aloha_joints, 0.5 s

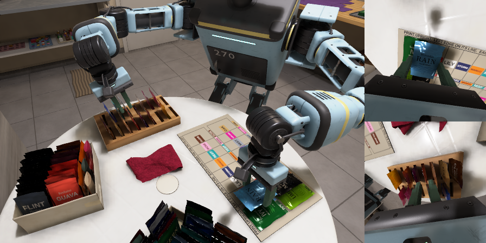R joints 131 30 -90 71 107 -100 -20, 595 -195 123, -23 12 -97, 85 -46 -26, 19. L joints 123 39 -89 83 80 -92 15, 621 269 48, 6 12 -99, -49 -86 -14, 63. Torso joints 255. Base. Camera 991 267 570, -64 -39 -66, -52 85 0
[2.152, 0.672, -1.545, 1.443, 1.403, -1.606, 0.257, 0.58, 2.293, 0.532, -1.563, 1.234, 1.871, -1.746, -0.343, 0.17, 0.255, 0.000, 0.000, 0.000]

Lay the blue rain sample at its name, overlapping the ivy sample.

[2.132, 0.672, -1.548, 1.447, 1.389, -1.591, 0.272, 0.55, 2.274, 0.525, -1.564, 1.228, 1.868, -1.735, -0.333, 0.17, 0.255, 0.000, 0.000, 0.000]
